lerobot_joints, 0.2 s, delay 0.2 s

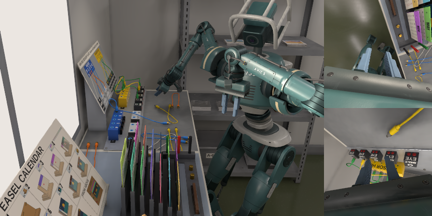R joints 50 128 -98 135 24 -59 83, 153 -607 103, 14 -68 -72, 65 61 -45, 32. L joints 114 47 -81 121 118 -104 -82, 331 165 322, 0 1 -100, 34 -94 -1, 32. Torso joints 380. Base. Camera 1121 914 807, -50 -76 -41, -84 54 2
{"right_j1.pos": 50.4, "right_j2.pos": 128.1, "right_j3.pos": -97.5, "right_j4.pos": 135.4, "right_j5.pos": 23.8, "right_j6.pos": -59.0, "right_j7.pos": 83.1, "right_grip.pos": 29, "left_j1.pos": 113.9, "left_j2.pos": 47.2, "left_j3.pos": -80.9, "left_j4.pos": 120.6, "left_j5.pos": 118.1, "left_j6.pos": -104.1, "left_j7.pos": -81.7, "left_grip.pos": 29, "t1.pos": 380.2, "forward.pos": 0.0, "left.pos": 0.0, "turn_left.pos": 0.0}

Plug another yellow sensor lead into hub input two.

{"right_j1.pos": 59.9, "right_j2.pos": 123.9, "right_j3.pos": -99.0, "right_j4.pos": 133.8, "right_j5.pos": 35.2, "right_j6.pos": -67.8, "right_j7.pos": 105.9, "right_grip.pos": 29, "left_j1.pos": 113.9, "left_j2.pos": 47.2, "left_j3.pos": -80.9, "left_j4.pos": 120.6, "left_j5.pos": 118.1, "left_j6.pos": -104.1, "left_j7.pos": -81.7, "left_grip.pos": 29, "t1.pos": 380.2, "forward.pos": 0.0, "left.pos": 0.0, "turn_left.pos": 0.0}
